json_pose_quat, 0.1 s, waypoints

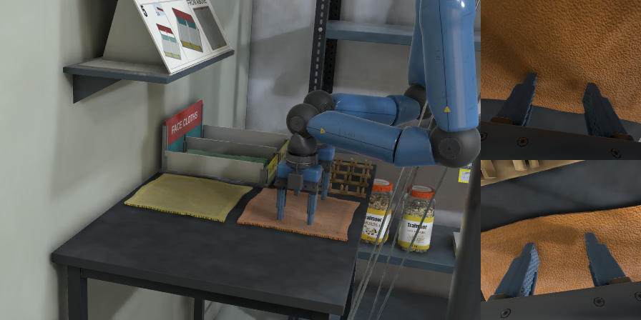R 305 -3 846, 0 0 -100, -100 -1 0, 58. L 303 172 846, 0 0 -100, -100 -1 0, 58. Base. Camera 38 1524 1395, 27 -92 -30, -95 -30 6
{"right": {"position": [0.305, -0.003, 0.846], "rotation": [0.001, 0.712, -0.702, -0.001], "gripper": 0.058}, "left": {"position": [0.303, 0.172, 0.846], "rotation": [0.001, 0.711, -0.703, -0.001], "gripper": 0.058}, "base": [0.000, 0.000, 0.000]}

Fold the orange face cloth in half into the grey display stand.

{"right": {"position": [0.306, -0.003, 0.842], "rotation": [0.000, 0.712, -0.702, -0.001]}, "left": {"position": [0.304, 0.172, 0.842], "rotation": [0.001, 0.711, -0.703, 0.000]}}
